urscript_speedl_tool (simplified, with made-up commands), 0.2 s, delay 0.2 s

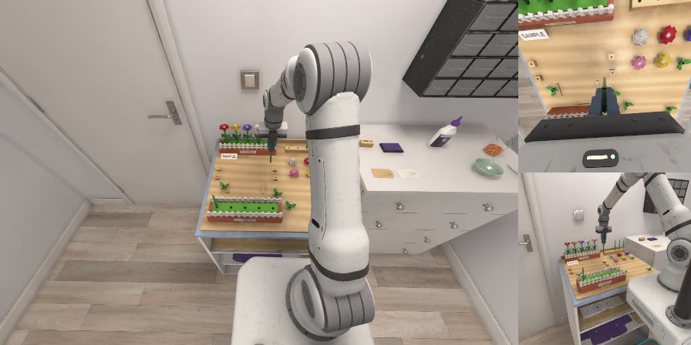R 54 575 604, 0 100 0, 100 0 -1, 7. Base. Head 2 51. Camera 793, 0 78 63, 100 0 0

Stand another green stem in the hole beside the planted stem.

speedl(in_tool([-0.185, -0.159, -0.004, -0.02, 0.02, 0.00]), a=5)
rq_move(255)
set_base([0.000, 0.000, 0.00])
set_head([0.00, 0.00])
